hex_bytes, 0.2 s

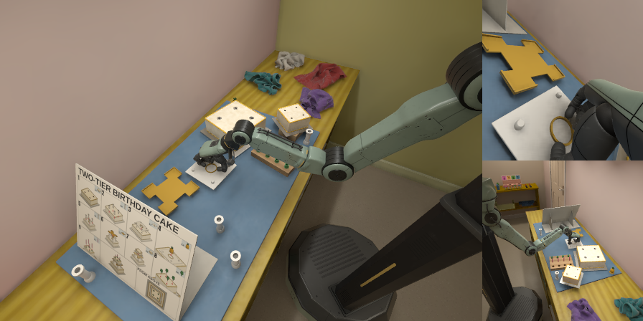R -129 760 619, -4 100 2, -95 -5 31, 30, tips 21 22 130, 22 90 132, 8 52 89, -13 48 79. Base. Camera 790, 0 75 66, 100 1 0

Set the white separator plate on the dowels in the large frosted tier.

800801816800800800C0580481380180A7E77F1800800800800800800800800800
